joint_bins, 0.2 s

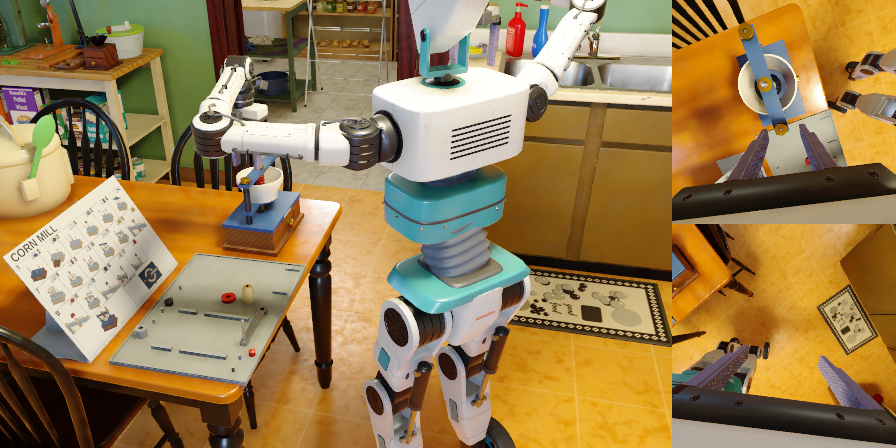R joints -9 128 31 100 -49 99 -152, 364 -355 1215, 0 0 -100, 0 -100 0, 128. L joints 96 58 -83 96 94 -101 -18, 477 325 1037, 1 0 -100, -84 -54 -1, 57. Torso joints 391. Base. Camera -1022 916 1732, 76 -43 -49, -51 -86 -3

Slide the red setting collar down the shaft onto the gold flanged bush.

128 129 128 127 128 129 128 255 124 158 126 154 128 133 106 113 127 128 128 128
